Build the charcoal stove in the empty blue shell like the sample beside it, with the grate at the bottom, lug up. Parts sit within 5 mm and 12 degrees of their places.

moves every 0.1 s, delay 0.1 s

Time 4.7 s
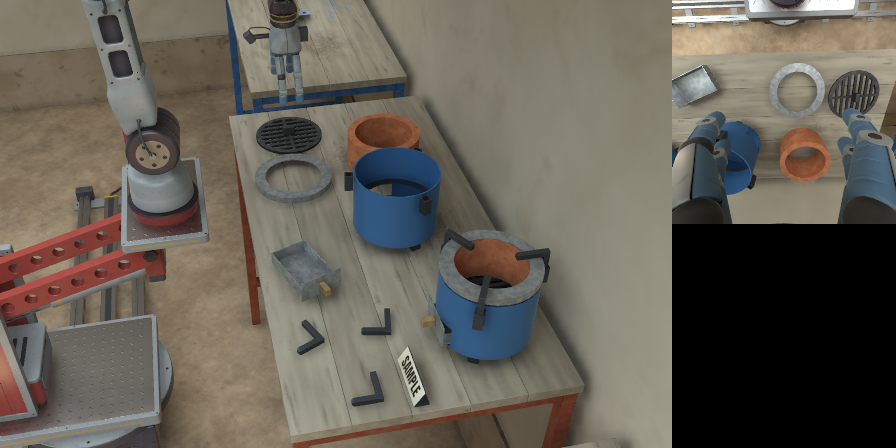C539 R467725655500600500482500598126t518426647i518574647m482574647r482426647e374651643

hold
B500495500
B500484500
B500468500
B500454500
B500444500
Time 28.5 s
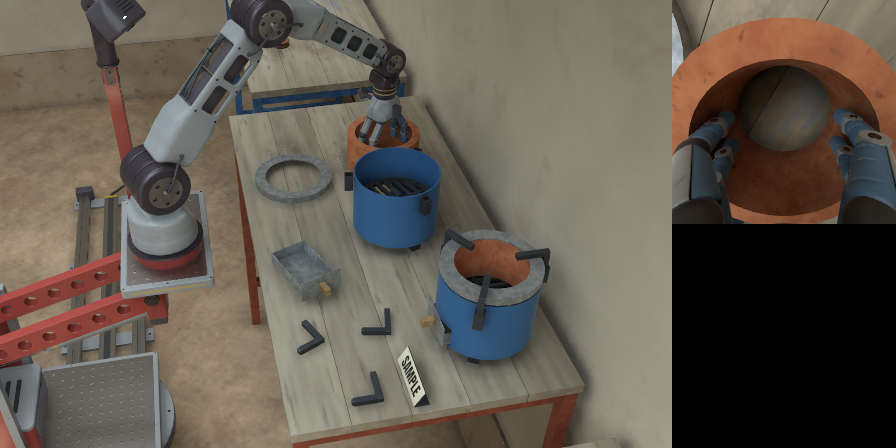C539 R527787685500600500571500570111t518437648i518564649m482564649r482436649e457678643

R500468500i500522490m500522490r500474487
R501454501i500523490m500523490r500473487
R501447500t501484494i500525489m500524489r500473486
R500443500i500526488m500525488r500472486
R501442498t501483494i500527488m500526488
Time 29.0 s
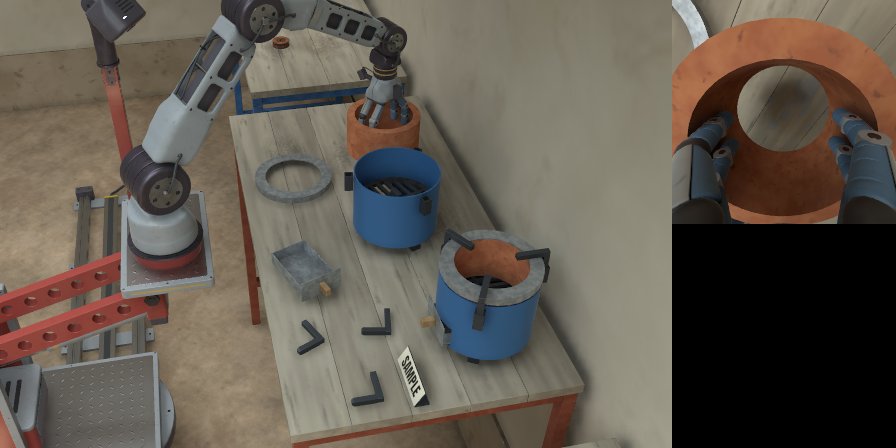C539 R527773685500600500571500570111t518436648i518563649m482563649r482435648e452674640

R501442494500499500500i500528487m500528487r500471485
R501445486500498500500r500470485
R501449478500498500500t501482493i500529486m500529486r500469484
R501457468500497500500i500530485m500530485r500468484
R502466459500496500500i500531485m500531485r500467484
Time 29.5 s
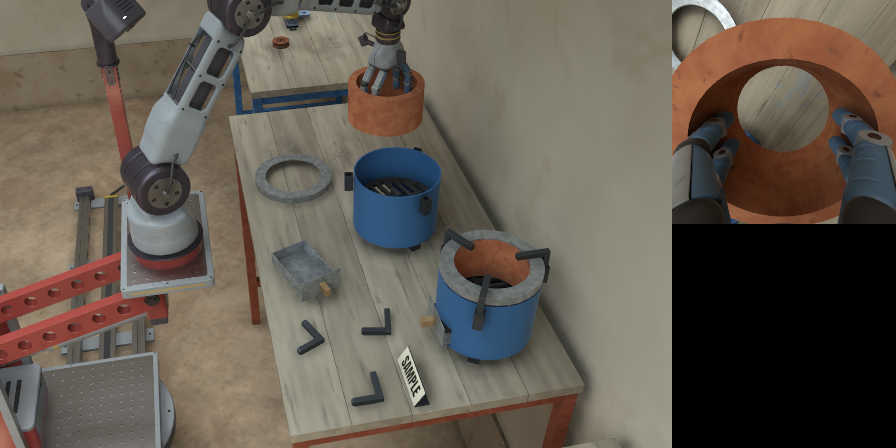C539 R527745678500600500569500572111t518436648i518563649m482563648r482436648e446668634

R502477452499495500500t501481493i500532484m500532485r500466483
R502485449499495500500m500533484r500466482
R502492448499494500500t501481492i500533483m500533483r500465481
R502496447500495500500t501480492i500534482m500534482
R502497447500495500500i500535482m500535482r500464481
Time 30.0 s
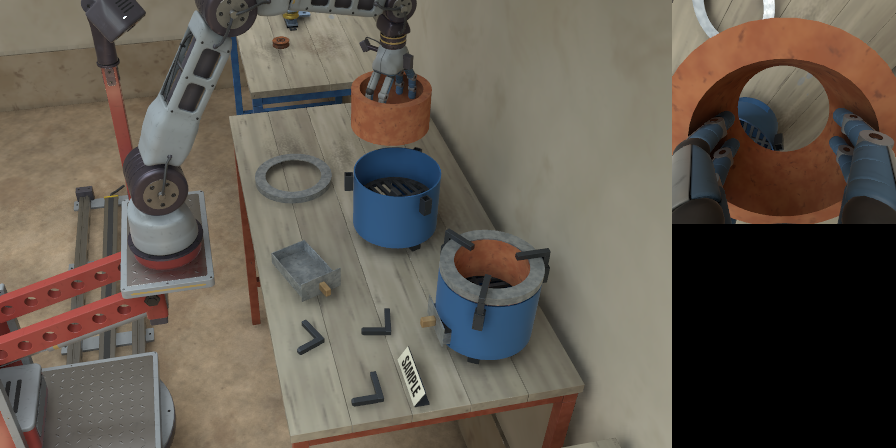C539 R528739653500600500562500579111t518436648i518564648m482564648r482436648e441662623

R502497447500495500500i500535481r500463480
R502497448499495500500i500536481m500536481
R502497449499495500500i500537480m500537480r500462479
R502496454499495500500r500461478
R502496460499496500500i500538479m500538479
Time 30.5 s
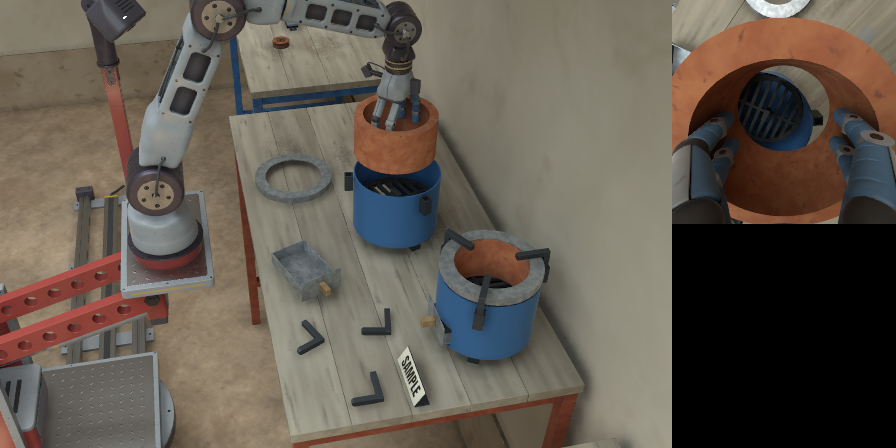C539 R529740627500600501554500584111t518437648i518564648m482564648r482436648e438659613

R501496471499498500500t502479492i500539478m500539478r500460477
R500496480500499500500m500540478
R500495491i500540478m500540477
R500495497
Rm500541477r500459477
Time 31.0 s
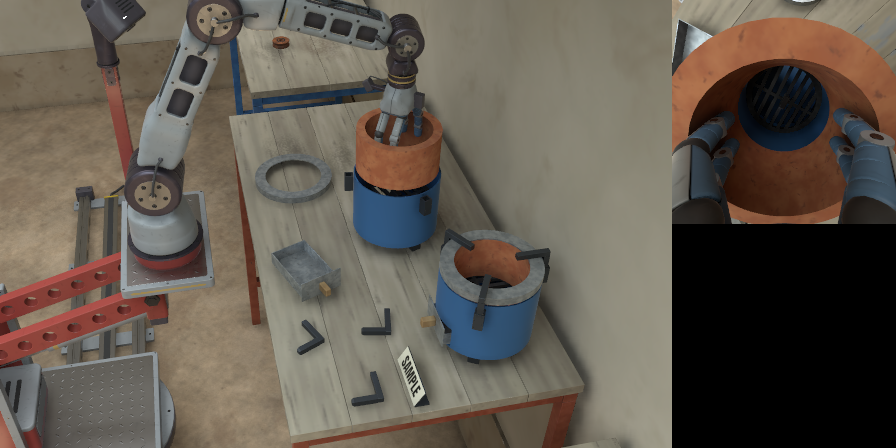C539 R529740616500600501551500586111t518437648i518564648m482564648r482436648e438659609

Rt502478491i500540477
Rr500459476
Rm500541476
Ri500541477
Rt502477491r500458476
R500495500m500542476
R500501500i500541476
R500508499
R499513499
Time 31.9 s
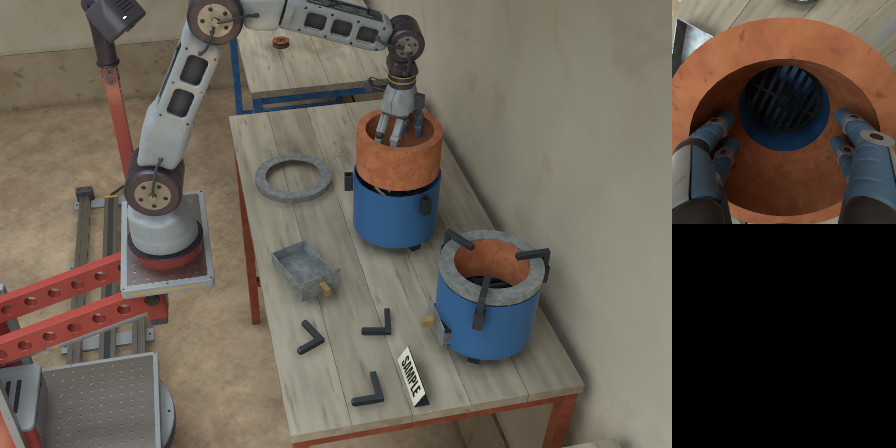C539 R530742616500600500551500586111t518437648i518565648m482565648r482436649e438659609

R499514500t502476490r500457475
R499519500i500542476m500542475
R500524500
R499526500
R499525500i500542475
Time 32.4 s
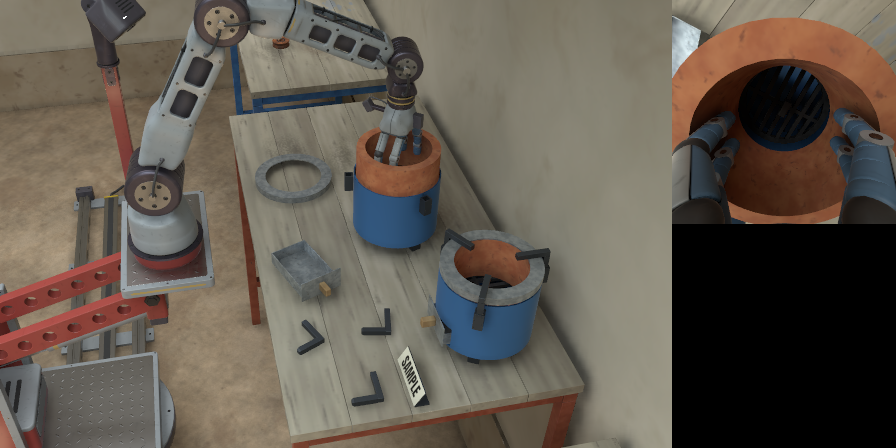C539 R530753615500600500551500586111t518437648i518565648m482565648r482436649e441660609

R499520500
R500513500
R499507500t502475490
R500505500
R499501500
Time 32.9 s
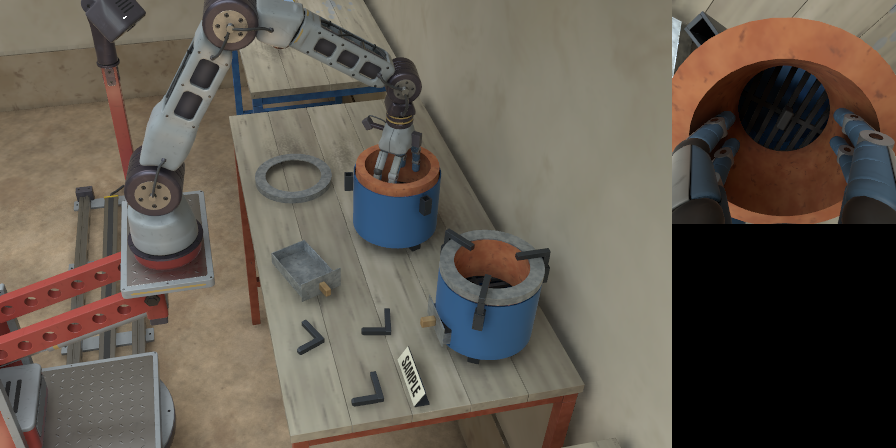C539 R529765615500600501551500586111t518437648i518565648m482565648r482436649e445662609

R500500500r500457475
Rt502475489m500543475
hold
Rt501490496i500524489m500524489r500475489
Rt500501499i500505497m500505497r500494497
Rt500503499i500501498m500500498r500502498
Rt500502499i500499498m500499498r500499497
Ri500498499m500498499r500499498
Ri500497499m500497499r500500499
Rt500512502i500482502m500481502r500518501
Rt500526500i500462498m500462498r500538497
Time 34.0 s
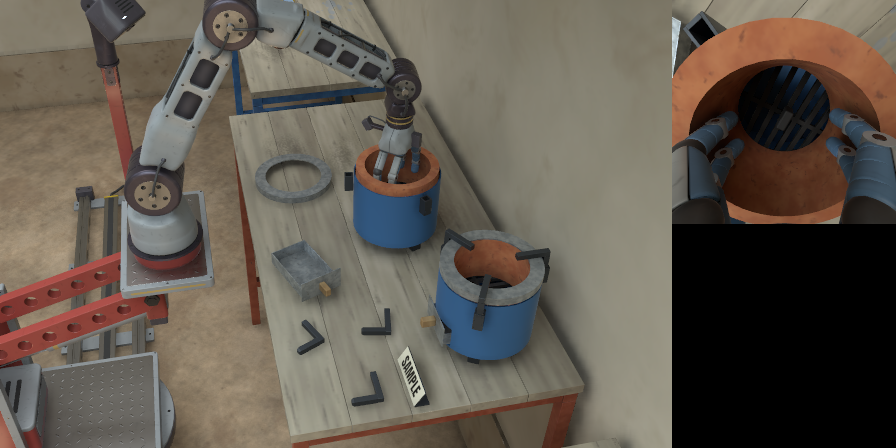C539 R529765615500600500551500586100t518442646i518558647m482558647r482443647e445662609

Rt500497499i500503499m500504499r500496499
Rt500487499r500482499
Rt500485499i500522499m500522499
hold
hold
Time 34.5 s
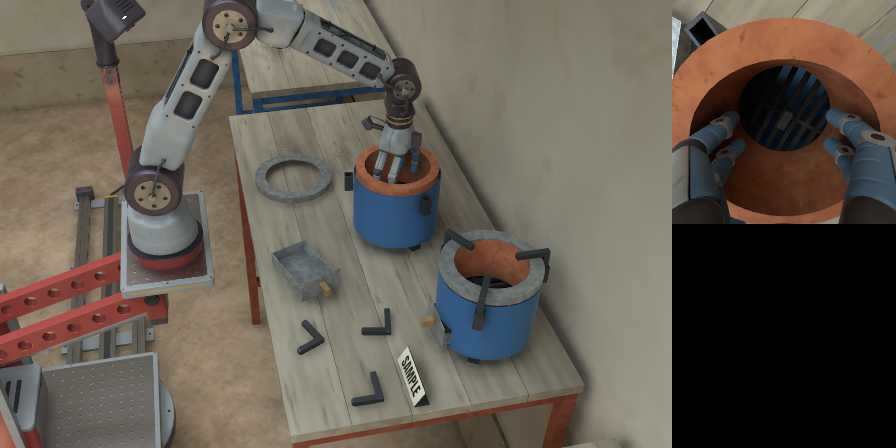C539 R529765615500600500551500586098t518442647i518557647m482557647r482443647e445662609

hold
R500490500t500502500i500498500m500498500r500501499
R500478500t500505500i500498500r500500499
R500461500i500495500m500495500r500503500
R499452501t500505501i500493501m500493501r500507501
R493451506500499500500t500515500i500477500m500476500r500524500
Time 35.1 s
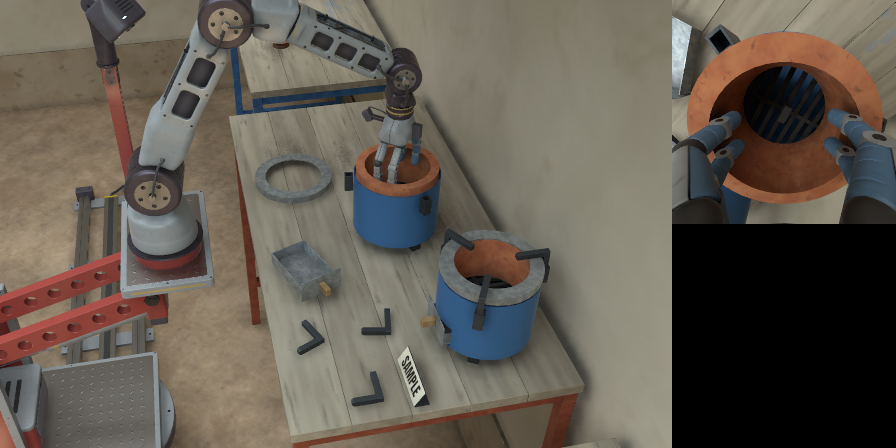C539 R529759615500600500551500586095t518445646i518557647m482557647r482444646e442661609

R486460512500498500500t500521499i500469498m500469498r500532498
R474477522500497500500t500495499i500503499m500503499r500496499
R464495530500496501500t500491500i500513500m500514500r500486500
R457513535500495501500t500488500i500519500m500519500r500481500
R455523537500495500500
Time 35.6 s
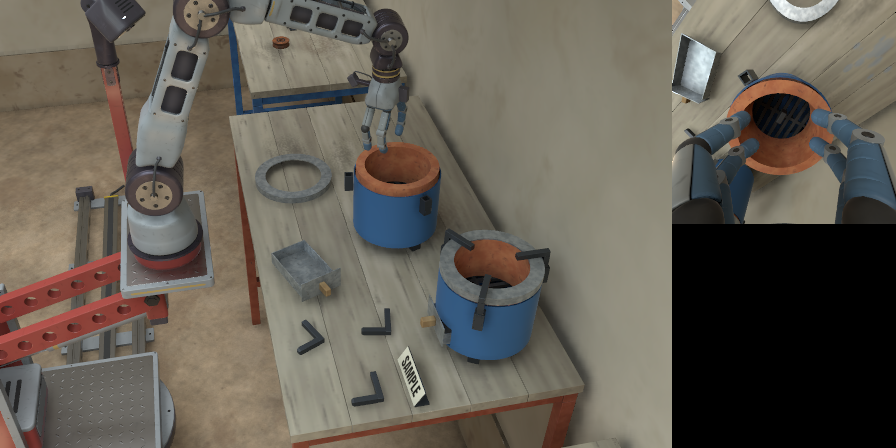C539 R522741622500600500548500588067t518455647i518539647m482538647r482461647e430656610

R455529537500495500500
R455531537500494500500
R455532537500494500500
R455531537501495500500
R456532536501495501500
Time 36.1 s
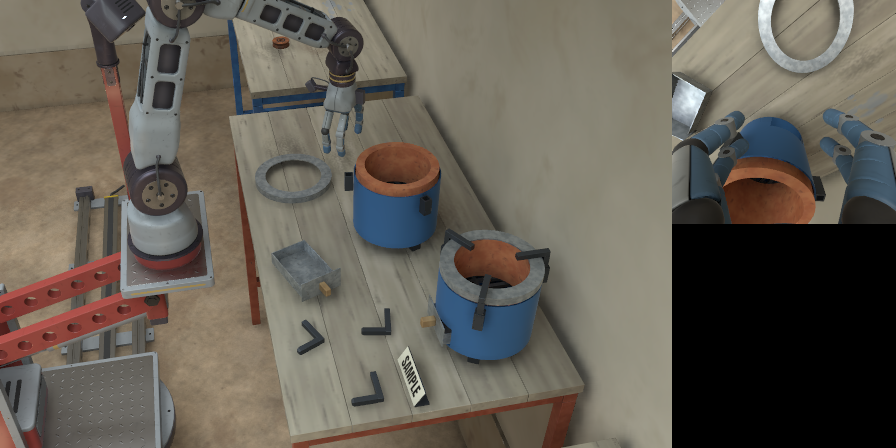C539 R497755643500600499539501592087t518448647i518552647m482552647r482448647e417653614

R456532536501495501500
R457535535500495500500
R459538533500495500500
R465540528501495500500
R473540522
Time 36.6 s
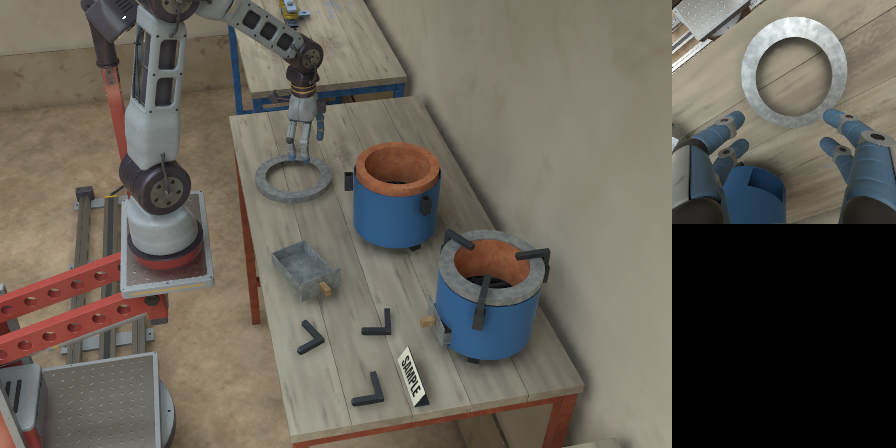C539 R475773661500600499530501595087t518448647i518552647m482552647r482448647e414652619

R484534513501498501500
R492525507
R498512502
hold
hold
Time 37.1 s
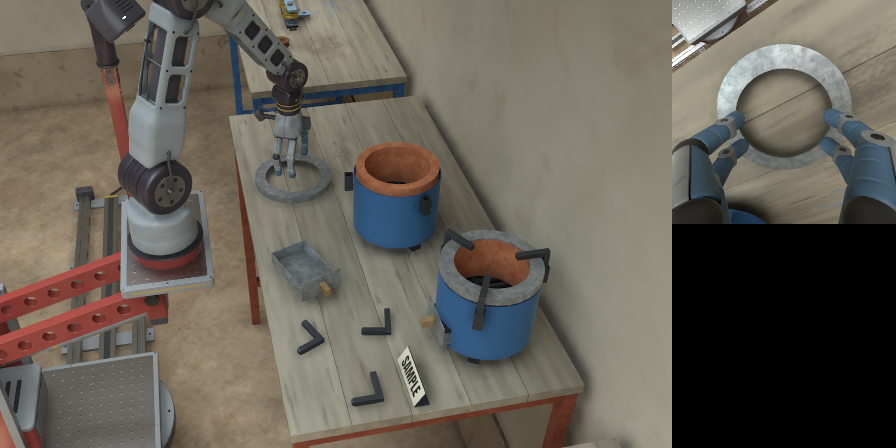C539 R467787667500600500527500596087t518448647i518552647m482552647r482448647e419655627

R500500500
hold
hold
R500508499
R501516499
R501522499
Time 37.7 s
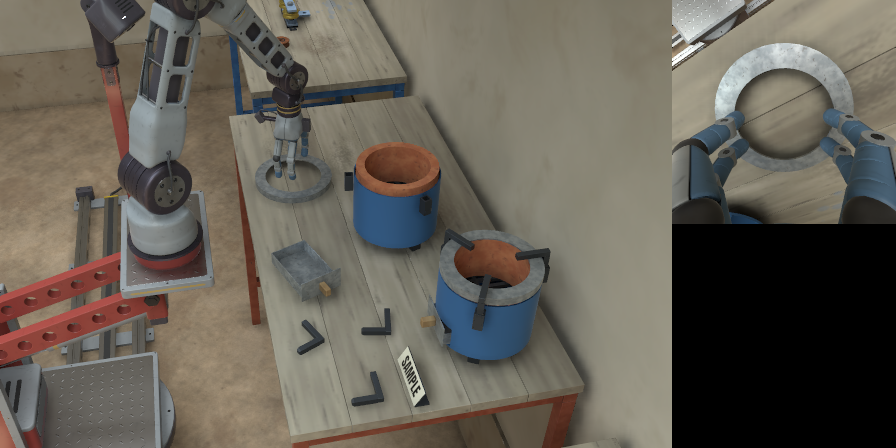C539 R467789667500600500527500596087t518448647i518552647m482552647r482448647e420655627

R501523500
R501520500
R501514500
R500507500t500496500i500504500m500504500r500496500
Rt500492500i500507500m500507500r500493500
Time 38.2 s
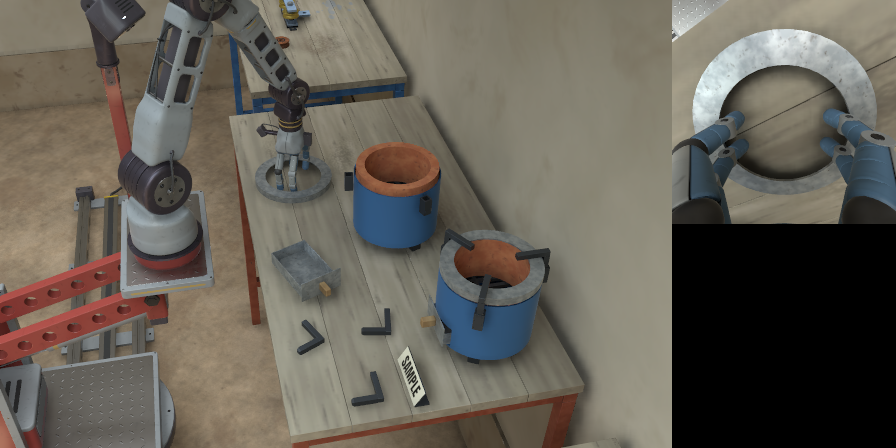C539 R468799667500600500527500596087t518448647i518552647m482552647r482448647e427659633

Rt500490500i500510500m500510500r500489500
Rt500491500i500509500m500509500r500489500
Rm500506500
hold
Ri500505499m500503500r500494499
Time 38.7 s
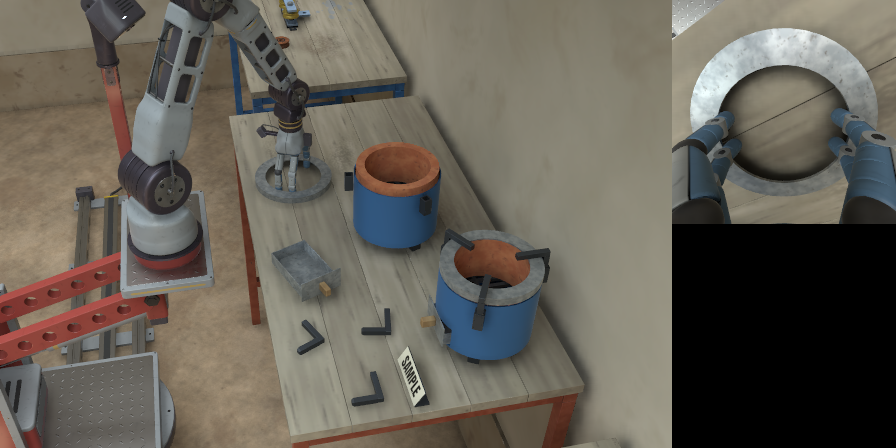C539 R468799667500600500527500596108t518437647i518561647m482562647r482439648e427659633

Rr500493498
Ri500506498m500504499
Rt500498499i500507498r500492498
Rt500497499m500505498
Ri500508498r500491497
Ri500509498r500490497
Rt500496499m500506499
Ri500510498r500489497
R500500500t500493499i500513497m500509498r500486496
R500498500i500514497m500510498r500485496
R500490500t500492498i500515495m500511497r500484495
R500480500t501491498i500516495m500512497r500483495
R500464500t501490497i500517494m500513496r500482494
R501452500t501489497i500518494r500482494
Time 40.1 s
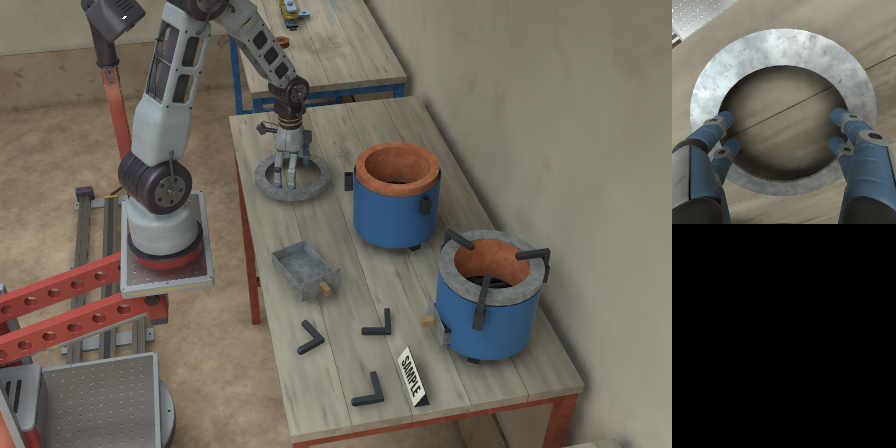C539 R467796667500600500527500596109t518436647i518561648m482562648r482438648e425657631

R501441500i500519493m500514495r500481494
R502437499i500521493m500515495r500480493
R507435495500499500500i500522492m500516494r500480493
R515437489500498500500t500489497i500523492m500518494r500479492
R525445480500497500500i500524491
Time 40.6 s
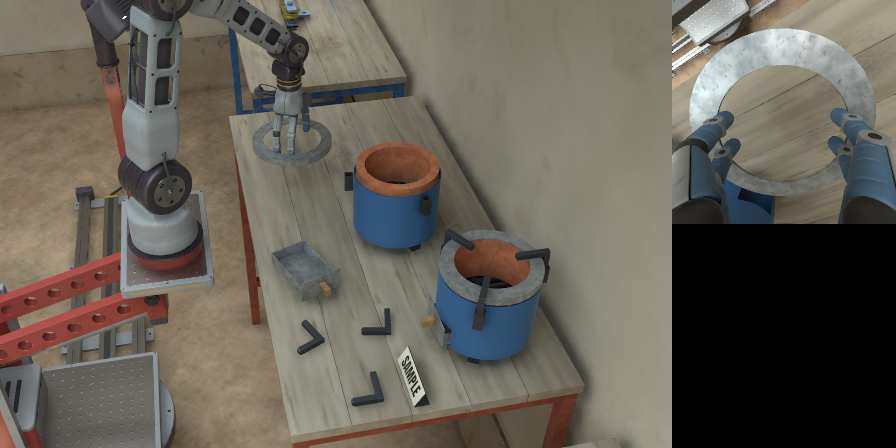C539 R469767666500600500526500596109t518436647i518561649m482562648r482437648e409651617

R534455472499496500500t500488496i500525490m500519493r500478491
R543469465499495500500i500526490m500520493r500477491
R547479461499495500500i500527489m500520492r500476490
R550488459500494500500t501487496m500521492r500475490
R551492459500494499500t501486495i500528488m500522491r500474489
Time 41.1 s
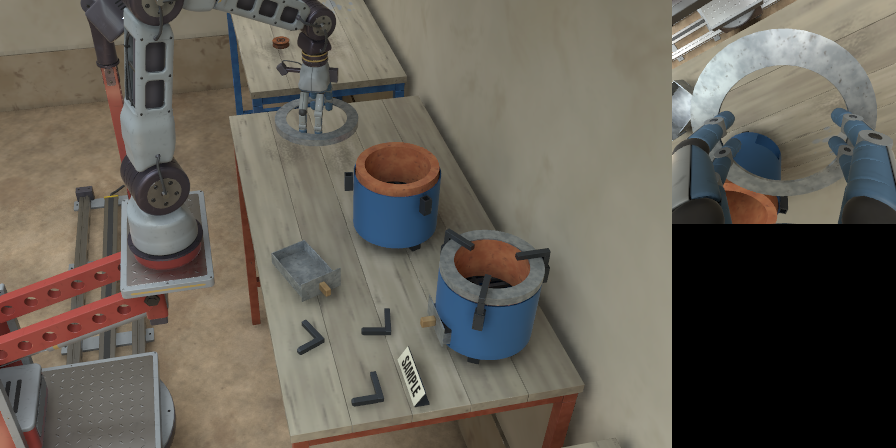C539 R484748654500600500520500598109t518436648i518562648m482563648r482438648e408651612

R552495458499494499500i500529487r500473488
R551495458499494499500i500530487m500523491r500472488
R551496458499494500500i500530486r500471487
R550497459499495500500t501484495i500531486m500524490r500470487
R546501463499495499500i500531485r500469486
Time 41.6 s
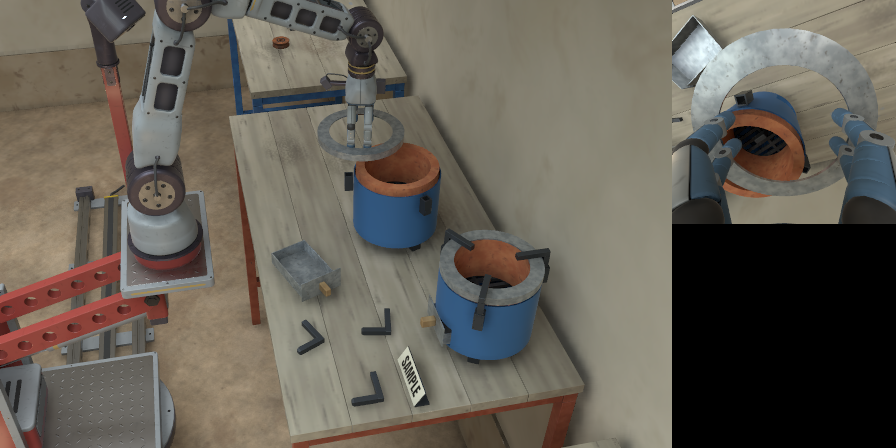C539 R512743630499600500508500600109t518437647i518562648m482563648r482439648e424654611

R539504468500495499500i500532485m500525490r500468486
R528509478i500533485r500467486
R517511487i500534485m500526489r500466485
R506507496499499499500i500534484r500465484
R502502499t500483494i500535483m500527488r500464483
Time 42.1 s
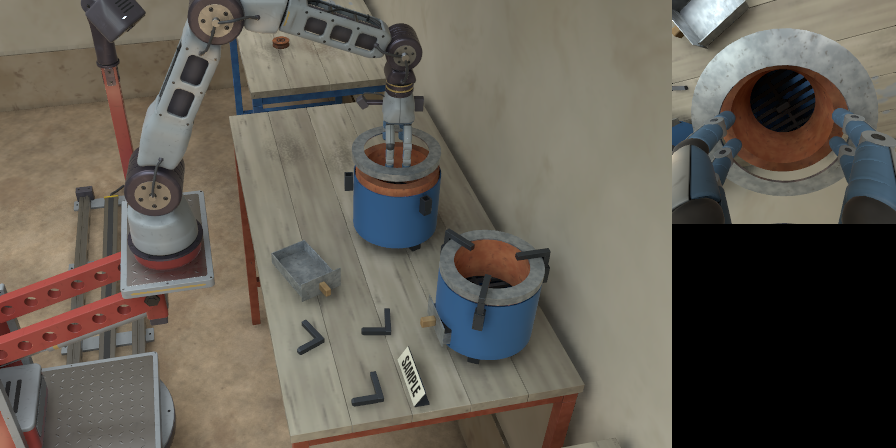C539 R529746616499600501502500600109t518437647i518562648m482564648r482439648e439659609

Ri500536483r500463483
Ri500536482m500528488r500462482
R499499500i500537481m500528487r500461481
Ri500538481m500529487r500460480
Rr500459480
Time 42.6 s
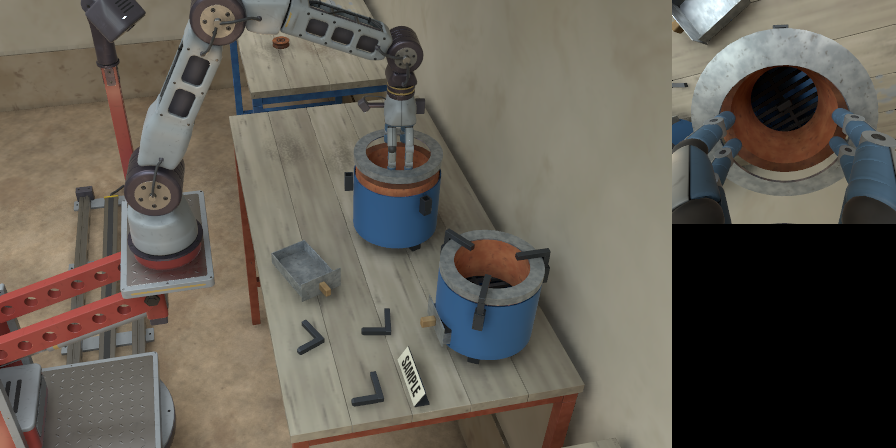C539 R529747615500600500501500600109t518437647i518562647m482564647r482439648e439660609

Ri500539480m500530486r500458479
R500500500i500540480
R500505500i500541479m500531486r500458478
R500511500t501482494m500532485r500457477
R500513500i500541478
R500512500i500542478m500532485r500456476
R500511500m500533484
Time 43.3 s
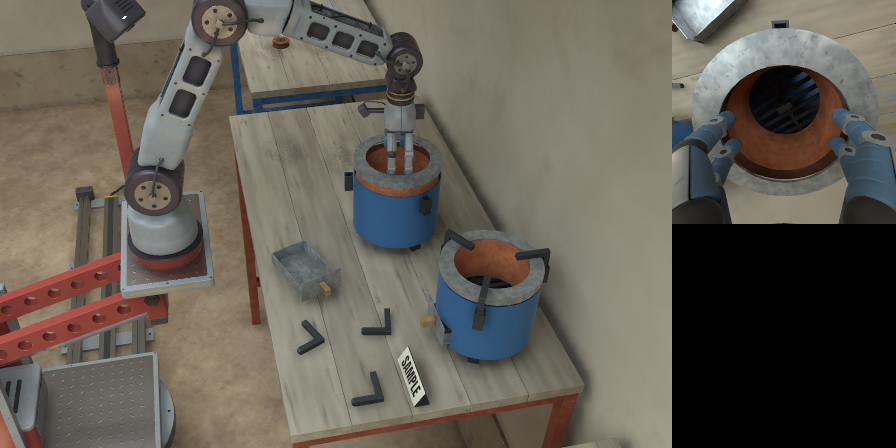C539 R529751615500600500501500600109t518438647i518563648m482564647r482439648e440660609

R500510500
R500506500i500542477m500534484
Rm500534483
Rm500534483
Ri500542477m500535483
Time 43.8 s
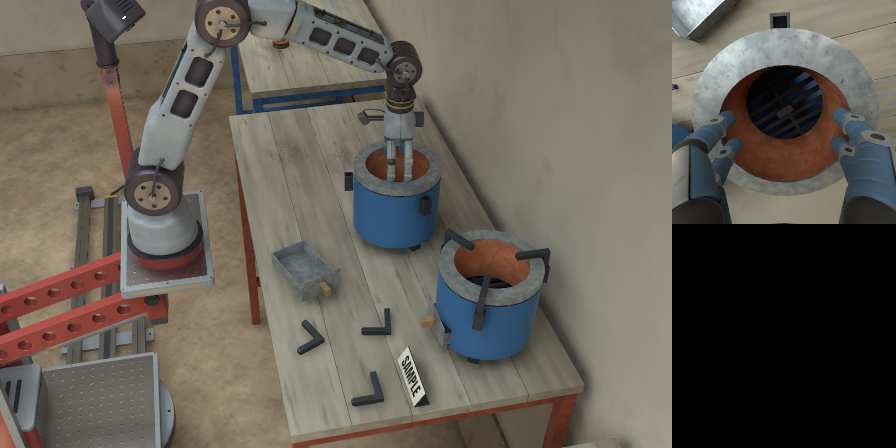C539 R529755615500600500501500600109t518438647i518563648m482564647r482439648e441661609

Rt500493498i500523490m500518493r500476490
Rt500501499i500504497m500502498r500495497
Rt500502499i500499498m500498499r500499498
Rt500502500i500497500m500497500r500500499
Ri500496500m500495500
Rt500512501i500480502m500480502r500519501
Rt500525500i500461499m500462500r500539498
Rt500529498i500458495m500459496r500542495
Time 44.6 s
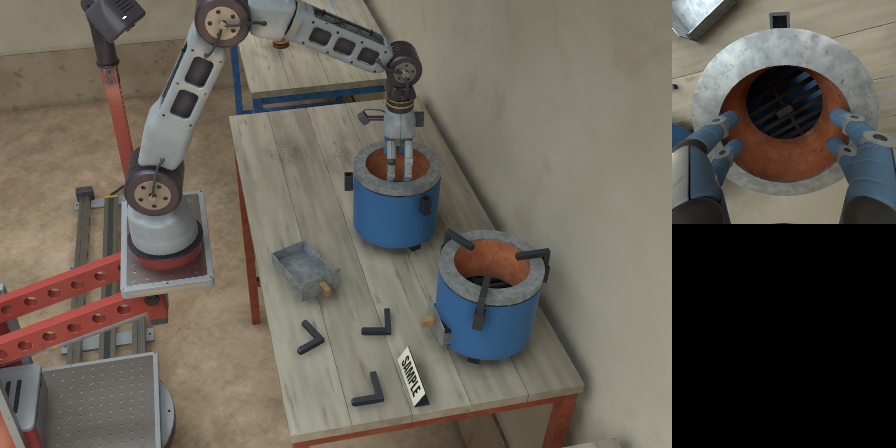C539 R529755615500600500501500600095t518444647i518555647m482556647r482445647e441661609

Rt500488499i500516499m500515498r500483499
hold
hold
hold
hold
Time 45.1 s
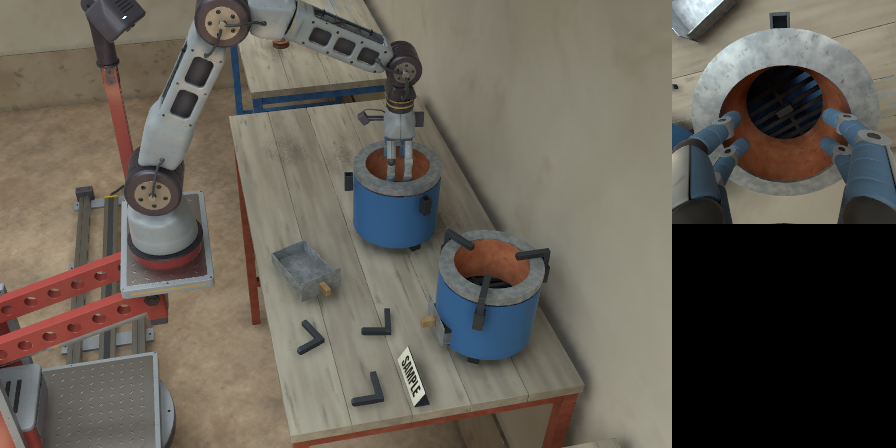C539 R529755615500600500501500600090t518445647i518551648m482552648r482449648e441661609

Rr500498500
hold
hold
hold
hold
R500490500t500503500i500498500m500498500r500503500
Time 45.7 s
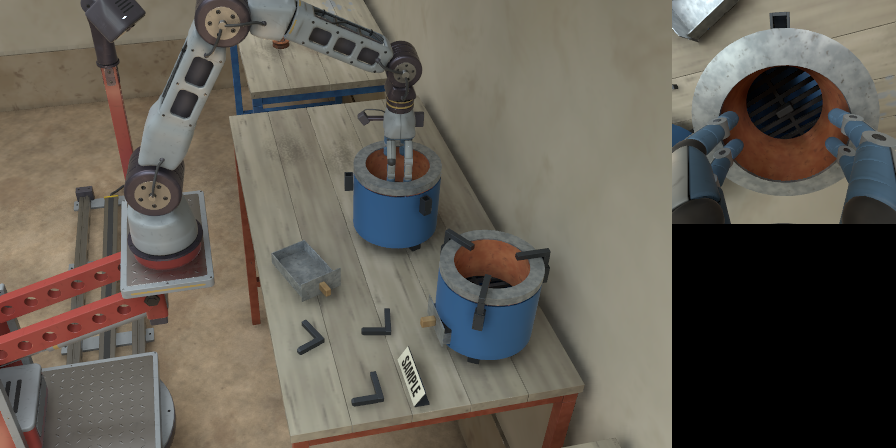C539 R529755615500600500501500600100t518442647i518558647m482558646r482441647e441661609

R500479499t500507501i500492501m500491501r500508501
R500465495t500502500i500500499m500498500r500501500
R499460489t500503500i500499500m500497500r500502500
R498465475500499500500i500497500m500497500r500503500
R497480461500498500500t500502500i500496500m500495500r500503500
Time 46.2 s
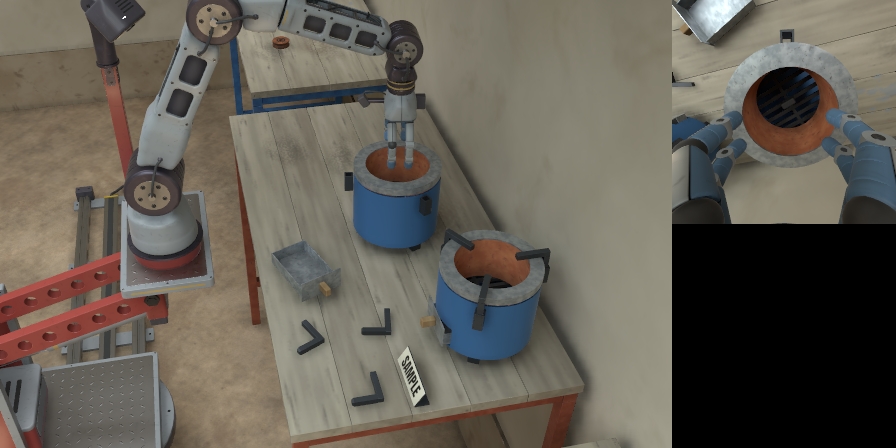C539 R529741612500600500501500600092t518447647i518555647m482553647r482446647e438659608

R495497448500497500500t500503500i500496500m500495500r500504500
R494510442500497500500t500503500i500496500m500495500r500504500
R494520439500497501500t500503500i500496500m500495500
R494524439t500503500i500496500m500496500r500504500
R495526439499498500500t500503500i500496500r500504500
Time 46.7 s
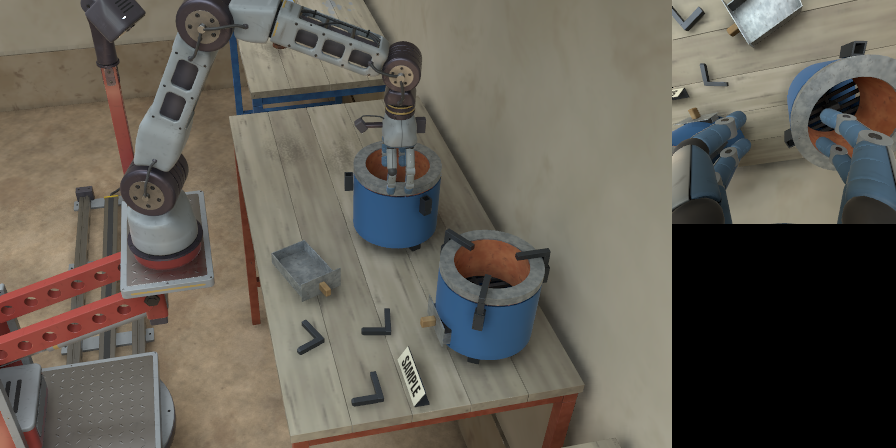C539 R526743585500600501496499600081t518451647i518548647m482546647r482451647e436658600

R494526440499497500500t501500500i500498500m500499500r500502500
R494526440499497500500t500501500i500501500m500503500r500499500
R494525440499497500500
R494525440499497500500
R494525441499497500500
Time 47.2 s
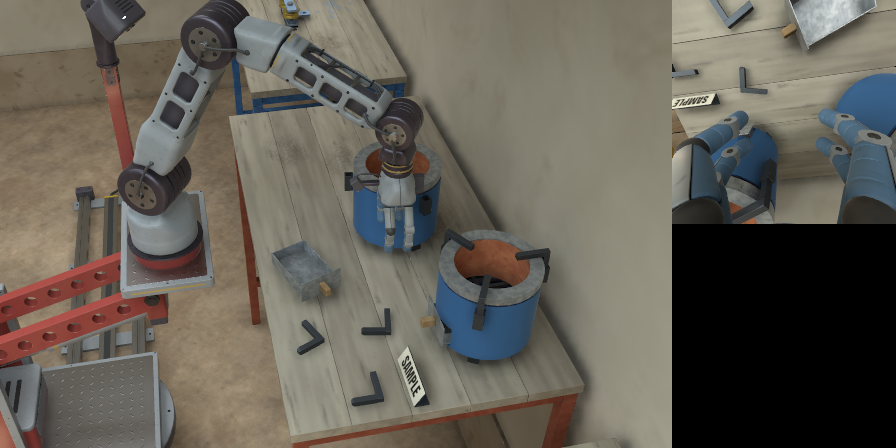C539 R523755557500600500492500600078t519453647i518547647m482546647r482453647e441662588

R495526441
R495526441500498500500
R494526440500497500500
R494525440499497500500
R494526441499497500500
